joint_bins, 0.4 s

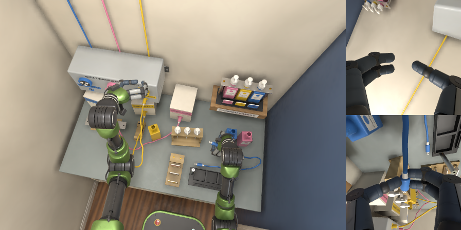R joints -8 16 117 -1 -85 -159, 598 -119 1008, 14 25 -96, -98 15 -11, 8, tips 0 -11 125, 12 13 130, -12 15 130. L joints 12 49 121 4 -110 -86, 681 241 1370, 77 -54 -33, 42 83 -38, 29, tips 0 23 129, 12 -22 130, -12 -23 130. Torso joints 616. Base. Camera 249 28 2173, 37 8 -93, 19 -98 -1

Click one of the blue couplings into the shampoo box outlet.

129 146 168 107 92 143 0 128 130 126 128 126 127 128 126 127 123 85 151 155 123 207 58 128 128 128 128 128 128 128 128 128 128 128 128 128
